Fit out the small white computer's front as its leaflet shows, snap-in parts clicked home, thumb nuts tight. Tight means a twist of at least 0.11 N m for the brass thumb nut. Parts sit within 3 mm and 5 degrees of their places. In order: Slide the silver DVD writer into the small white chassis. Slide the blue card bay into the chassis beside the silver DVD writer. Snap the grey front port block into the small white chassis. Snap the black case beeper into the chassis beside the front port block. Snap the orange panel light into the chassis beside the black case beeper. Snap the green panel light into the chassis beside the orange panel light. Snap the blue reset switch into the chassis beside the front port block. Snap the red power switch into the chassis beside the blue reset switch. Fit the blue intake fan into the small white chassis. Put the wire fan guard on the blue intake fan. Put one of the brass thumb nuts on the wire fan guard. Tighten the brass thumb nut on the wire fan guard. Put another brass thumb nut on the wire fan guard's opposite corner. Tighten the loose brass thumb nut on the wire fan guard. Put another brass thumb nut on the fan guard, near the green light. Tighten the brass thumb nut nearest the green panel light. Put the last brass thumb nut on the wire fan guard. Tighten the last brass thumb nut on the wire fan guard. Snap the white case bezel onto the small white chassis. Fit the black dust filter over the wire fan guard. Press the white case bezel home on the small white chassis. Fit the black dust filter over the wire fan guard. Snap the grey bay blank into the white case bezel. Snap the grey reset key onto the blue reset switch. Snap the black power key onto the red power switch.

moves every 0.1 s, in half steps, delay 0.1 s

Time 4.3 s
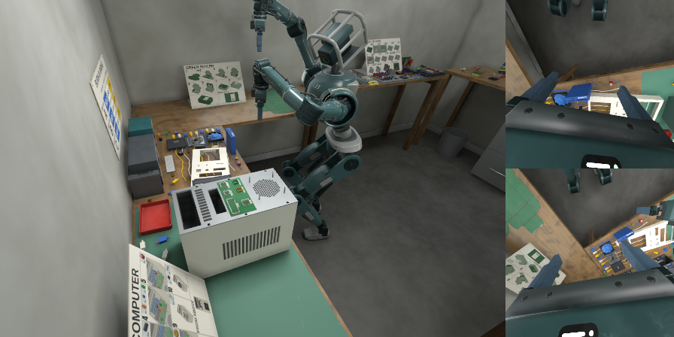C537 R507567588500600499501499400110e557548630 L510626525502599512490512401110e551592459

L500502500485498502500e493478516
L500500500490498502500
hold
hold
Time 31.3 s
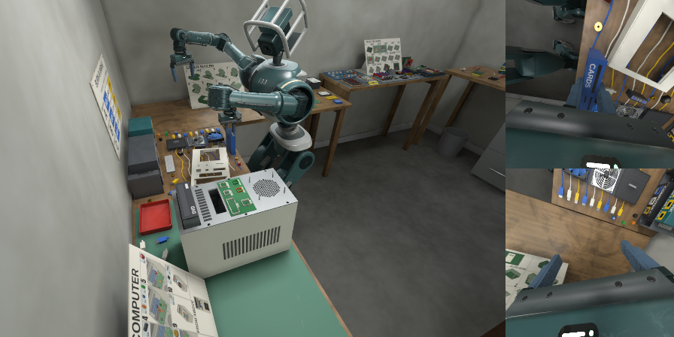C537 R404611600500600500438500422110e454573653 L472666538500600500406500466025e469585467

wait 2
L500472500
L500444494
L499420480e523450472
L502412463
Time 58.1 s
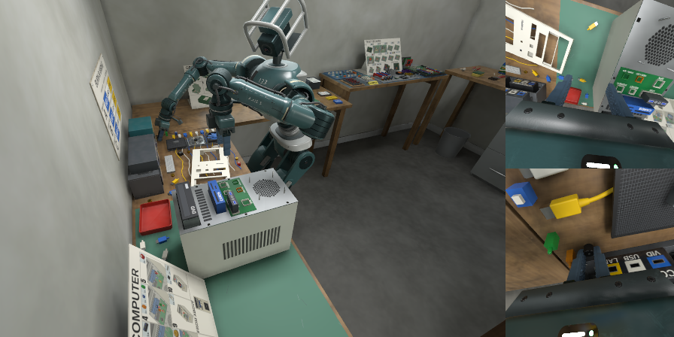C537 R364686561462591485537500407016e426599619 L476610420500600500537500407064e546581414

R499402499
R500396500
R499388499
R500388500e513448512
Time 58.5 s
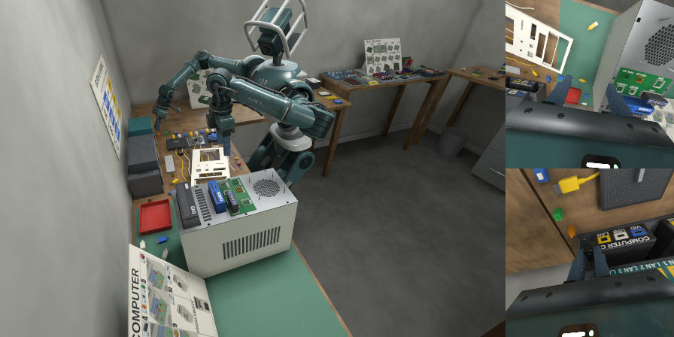C537 R364665561462591485537500407016e428591624 L476610420500600500537500407064e546581414

R500390500
R500398500
R500428500
R500460500
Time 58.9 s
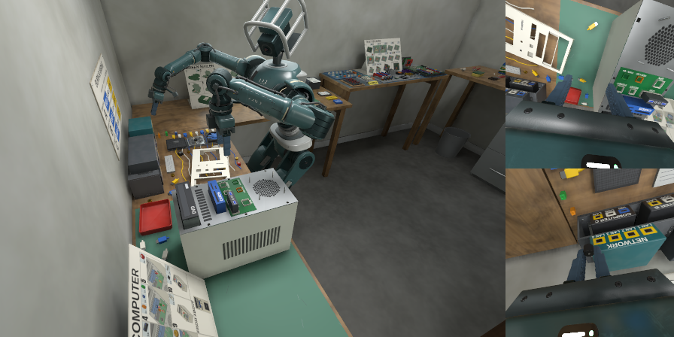C537 R364643561462591485537500407016e431582626 L476610420500600500537500407064e546581414

R499486499
hold
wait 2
B500501501
B500505505
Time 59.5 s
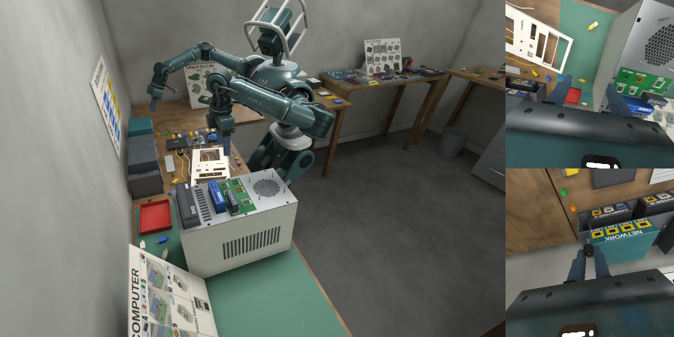C537 R364640561462591485537500407016e432580627 L476610420500600500537500407064e546581414

B500510511
B499516517
R501498499 B499521522
B499526526
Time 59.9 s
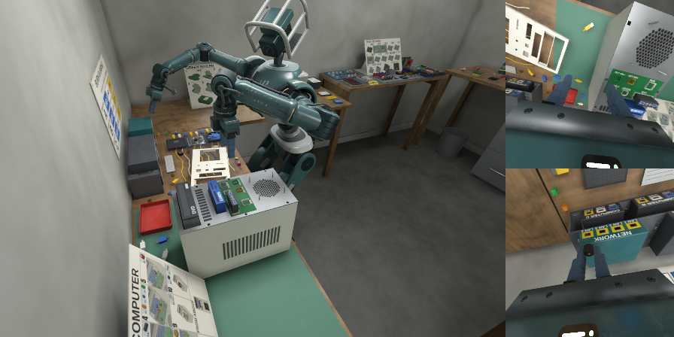C537 R365640553463591484540500408016e431580620 L481610415500600500539500408064e551581411

B499530530
B498533534
B498536537
B498537539
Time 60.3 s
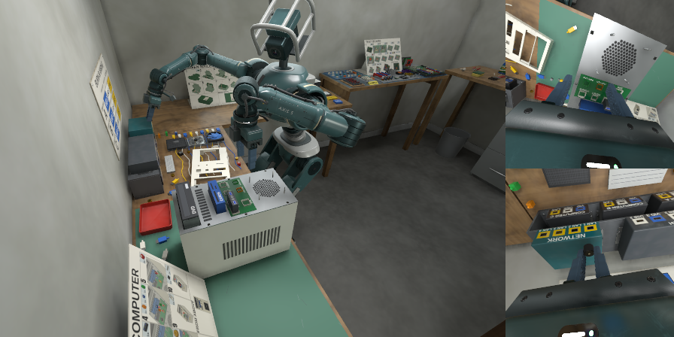C537 R370640528464591481547500412016e430580601 L497610400500600500547500412064e568581402

B498538540
B498538540
B498537538
B498536537
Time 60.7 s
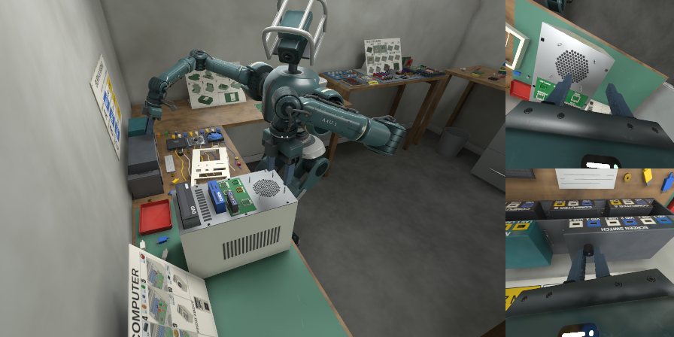C537 R381640495466591477557500418016e432580574 L521610383500600500557500418064e591581393

B498533535
B499530531
B499526527
B499521522
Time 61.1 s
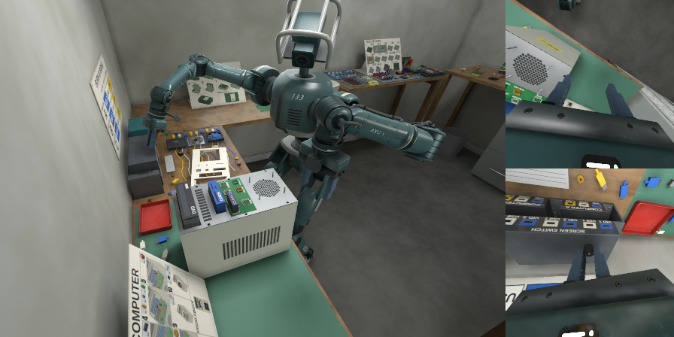C537 R393640467469591474565500424016e435580551 L544610370500600500565500424064e613581387

B499516517
B500511511
B500506506
hold
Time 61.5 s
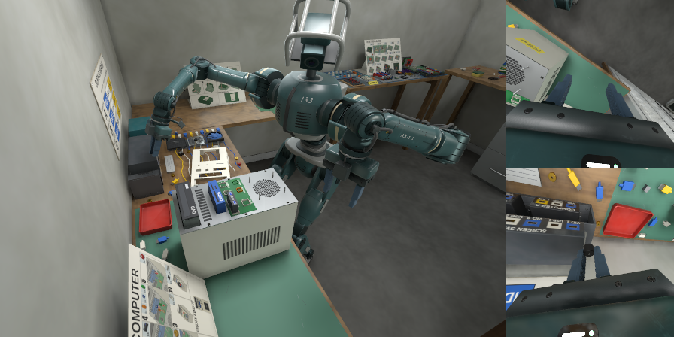C537 R400640454470591472569500427016e438580540 L556610364500600500569500427064e624581385

hold
hold
hold
hold
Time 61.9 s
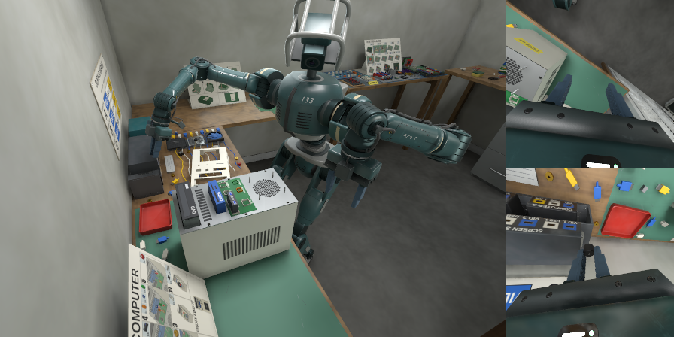C537 R401640453470591472569500428016e439580539 L557610364500600500569500428064e625581384

hold
R510480493
R522460482500498500500
R544456462500494500500
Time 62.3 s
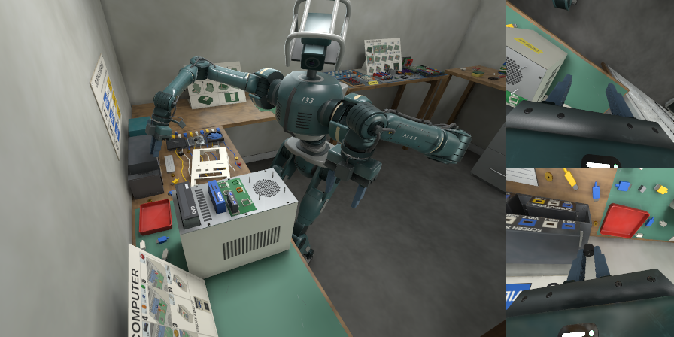C537 R402638452470591471569500428016e439579539 L557610364500600500569500428064e625581384

R566468444500492500500
R578474434500490500500
R581472431500490500500e512472446
R584472431500490500500
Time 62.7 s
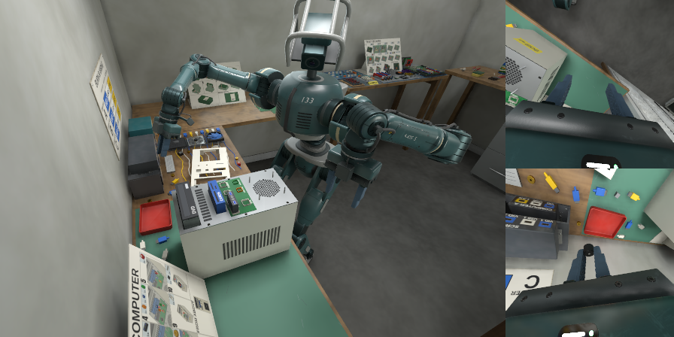C537 R415631440472591470573500432016e440575532 L557610364500600500569500428064e625581384

R584472431500490500500
R584472431499488499500
R581472431499488499500
R581472431500490500500
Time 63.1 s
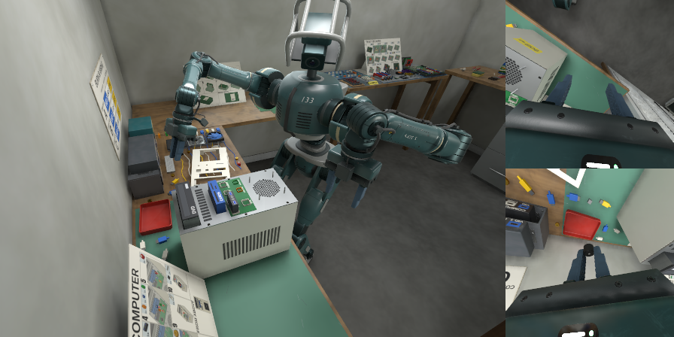C537 R432625426475591468578500438016e443570519 L557610364500600500569500428064e625581384

R581472431500490500500e536478432
R584472431500490500500e542476432
R584472431499490501500
R584472431497490500500
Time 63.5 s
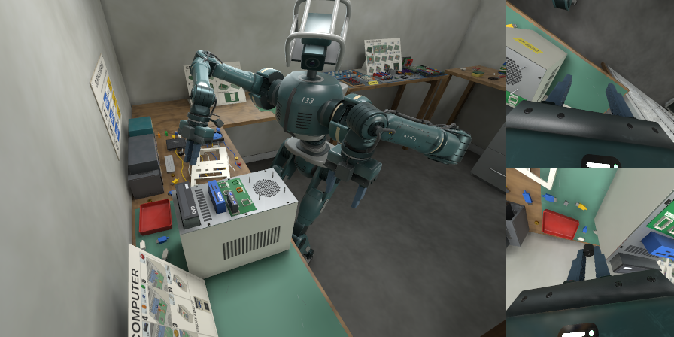C537 R450619411477591466583500444016e451566505 L557610364500600500569500428064e625581384

R583474432499490499500
R583476432500490500500
R584478431500488500500
R585486429500488500500
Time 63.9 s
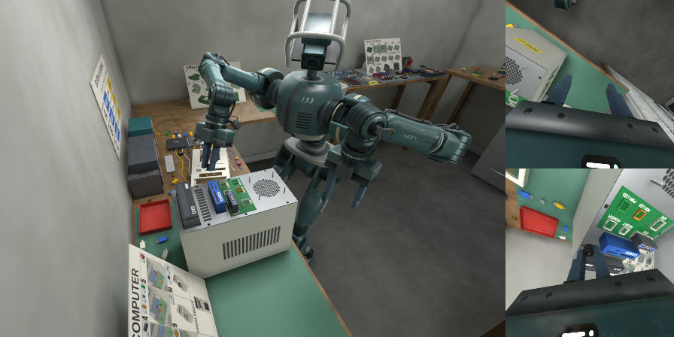C537 R467613397479591464586500450016e461565491 L557610364500600500569500428064e625581384

R584492428500490500500
R585498429499490501500
R583502432497490500500
R569516444497492500500
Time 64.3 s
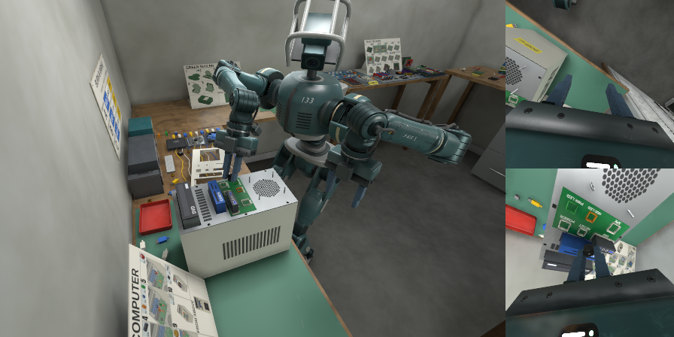C537 R484612382482591463590500457016e475567476 L557610364500600500569500428064e625581384

R550532459499494501500
R528542476
R510544490
R500528497
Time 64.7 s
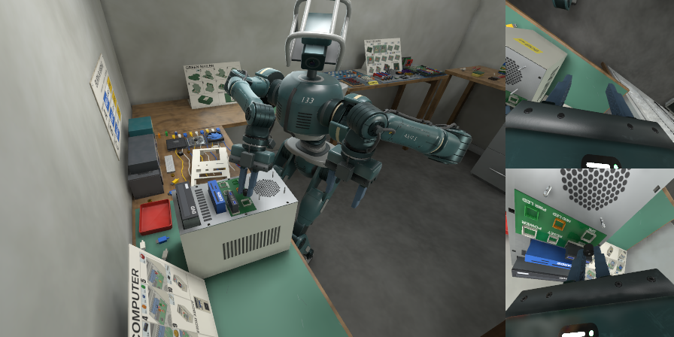C537 R493618374483591462592501460016e486573468 L557610364500600500569500428064e625581384

hold
hold
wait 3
R499500501
hold
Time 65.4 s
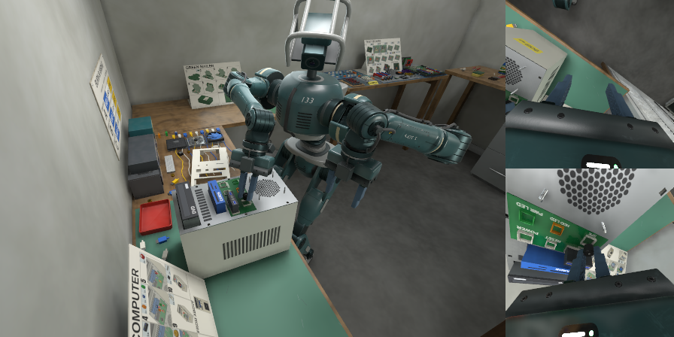C537 R493621374483591462592500460016e486574468 L557610364500600500569500428064e625581384

hold
hold
R501510501501500499500
R502522504
R500530503
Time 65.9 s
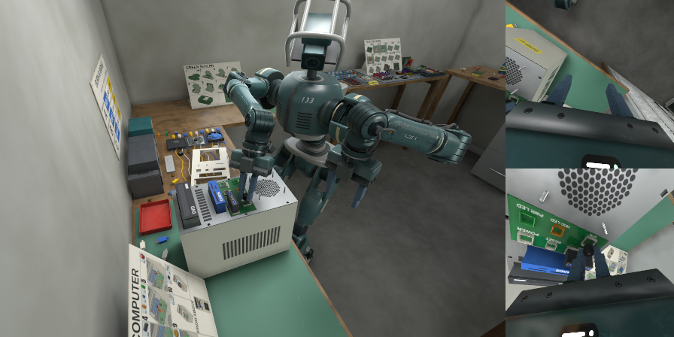C537 R493622375483591462592500460016e485575468 L557610364500600500569500428064e625581384

R499530501
R500534500501500499500
R500544500
R501544501
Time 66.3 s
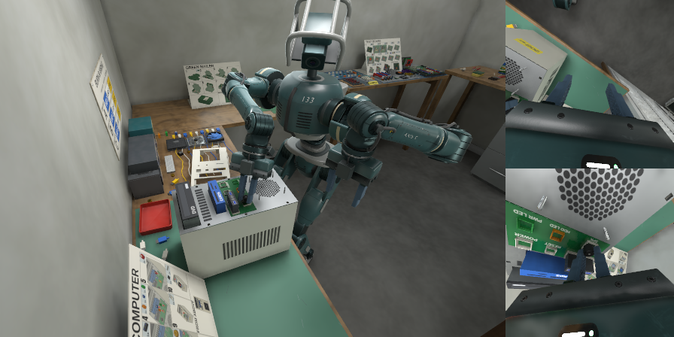C537 R493624375483590461591500460017e484575468 L557610364500600500569500428064e625581384

R501538501
R501522501
R501504501
R501496501
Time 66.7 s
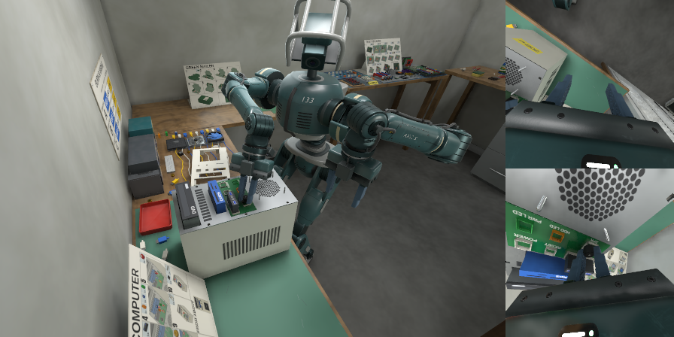C537 R493624375483591461591500460016e484576468 L557610364500600500569500428064e625581384

R501492501
hold
hold
hold
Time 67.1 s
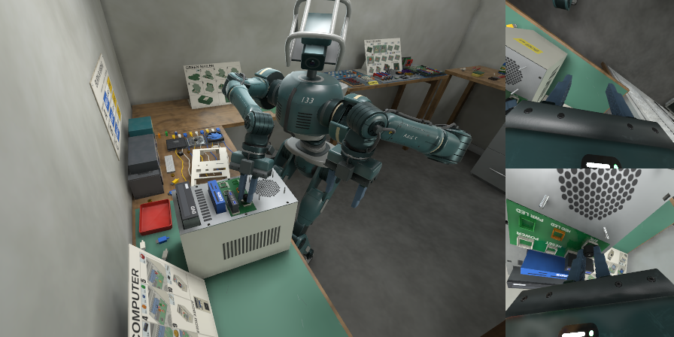C537 R493623375484591463592500460016e484575468 L557610364500600500569500428064e625581384

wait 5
R500490500
R500484500
R501494499
R501514499e503498500
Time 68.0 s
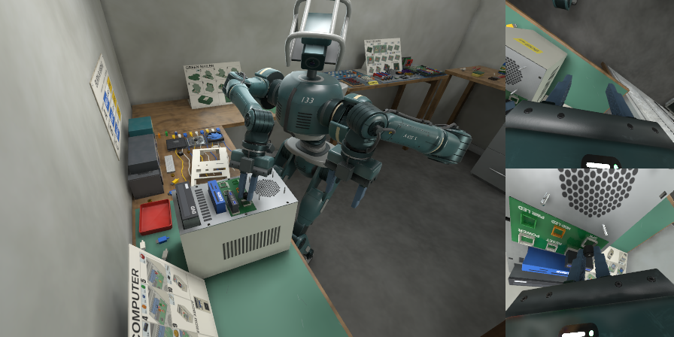C537 R493621375484591463592500460016e485575468 L557610364500600500569500428064e625581384

R500524500
R499524501
R499524501
R499530501
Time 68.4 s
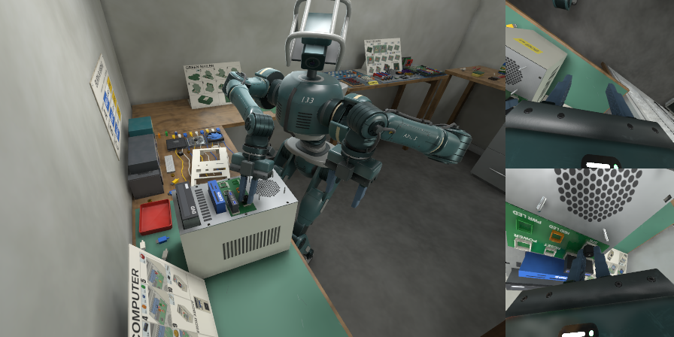C537 R494624375484591462592499460016e485575468 L557610364500600500569500428064e625581384

R500540500
R500548500
R500550500
R500546500
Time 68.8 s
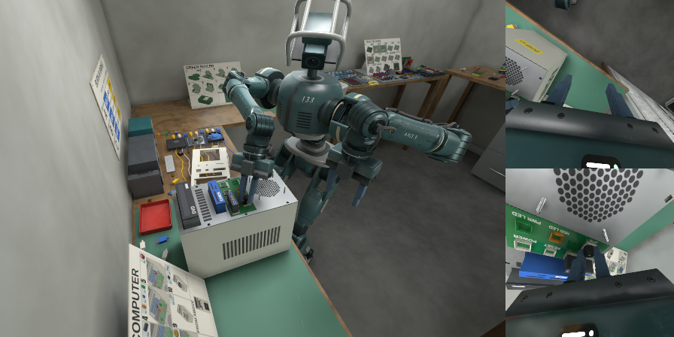C537 R494624375483590460591499460016e484575468 L557610365500600500569500428064e625581384

R500528500
R500506500
R500498500504500498500
R500494500
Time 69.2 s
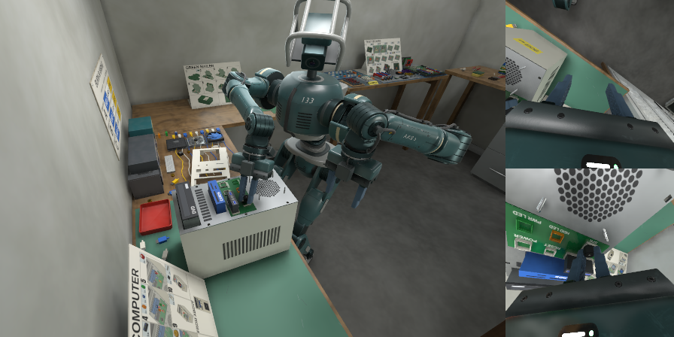C537 R494624375484591462591500460016e484575468 L557610364500600500569500428064e625581384

hold
R500496500
hold
hold
R500488500
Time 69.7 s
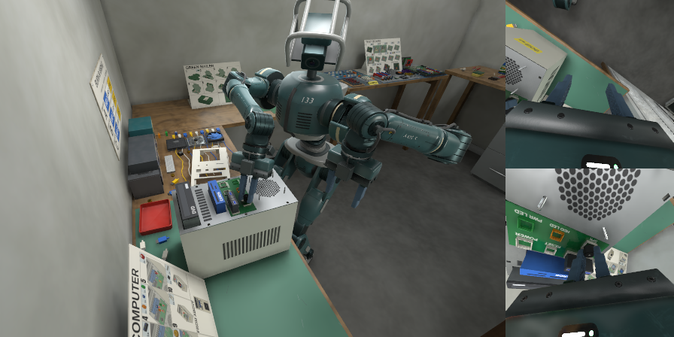C537 R494624375484591462591500460016e485574468 L557610364500600500569500428064e625581384

R500482500
R500496500
R500518500
R497528500
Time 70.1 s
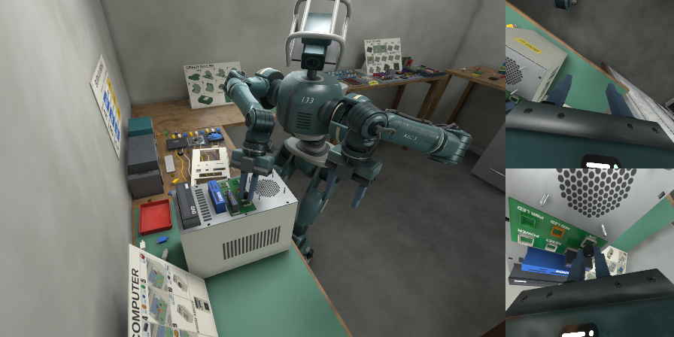C537 R494622375484591462591500460016e485574468 L557610364500600500569500428064e625581384

R499526499
R500526500
R500536500
R500546500
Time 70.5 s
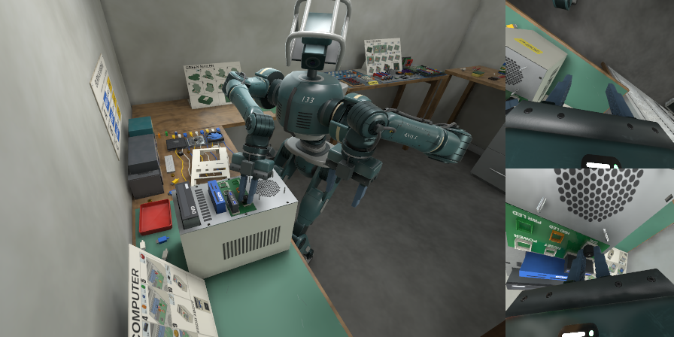C537 R494624375483590461591500459016e484575468 L557610364500600500569500428064e625581384

R500556500
R500558500
R500554500
R500530500
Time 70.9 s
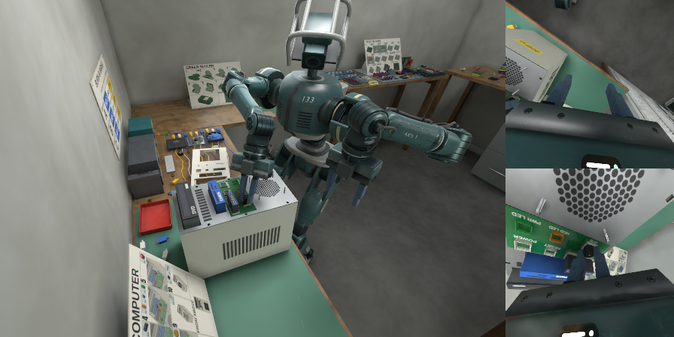C537 R494624375482589459591500459016e483575469 L557610365500600500569500428064e625581384

R500508500
R500498500
R500494500
R500492500
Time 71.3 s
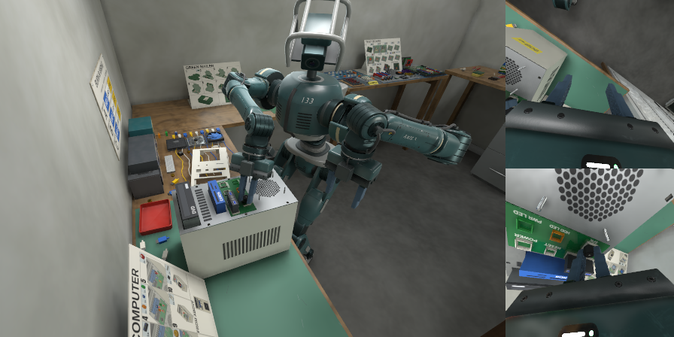C537 R493624375484591462591500459016e484575468 L557610364500600500569500428064e625581384

hold
hold
hold
R500490500
R500484500
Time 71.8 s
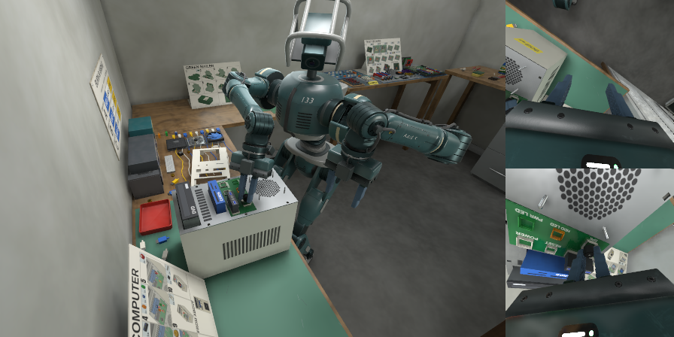C537 R493623375484591462591500460016e485575468 L557610364500600500569500428064e625581384

R500496500
R500518500
R500528500
R500528500
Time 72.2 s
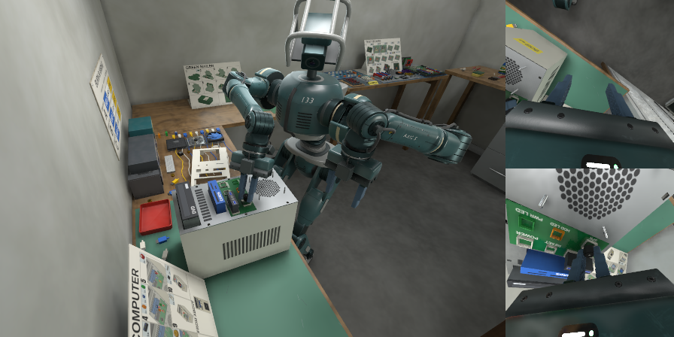C537 R493624375484591462591500460016e485575468 L557610364500600500569500428064e625581384

R500528500
R500538500
R500550500
R500558500
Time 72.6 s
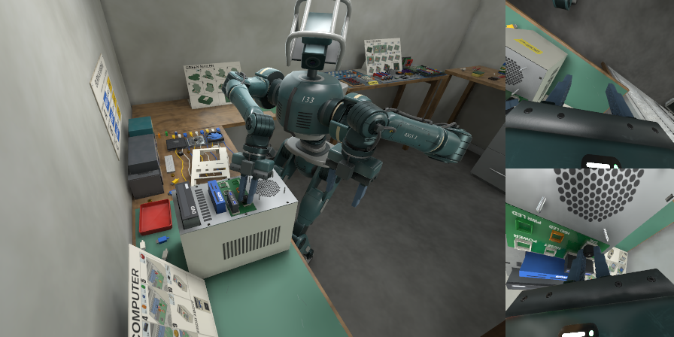C537 R493624375483590460591500459016e484575468 L557610364500600500569500428064e625581384

R500560500
R500556500
R500532500
R500508500
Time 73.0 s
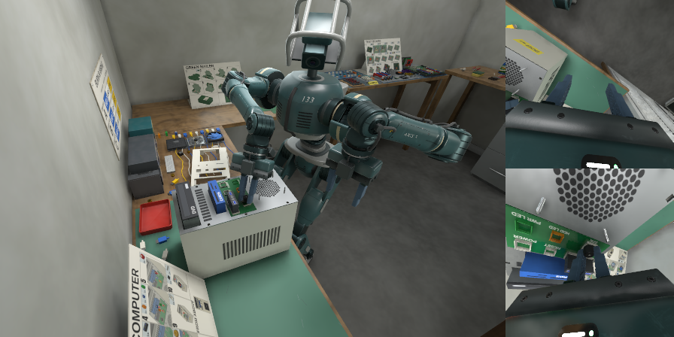C537 R493624375482590459591500459016e483575469 L557610365500600500569500428064e625581384

R500498500
R500494500
hold
R501496501
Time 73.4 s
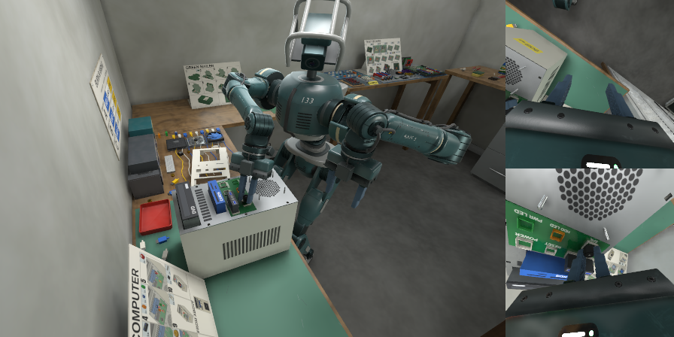C537 R493624375484591462591500459016e484575468 L557610364500600500569500428064e624581384

hold
hold
R499490499
R499484499
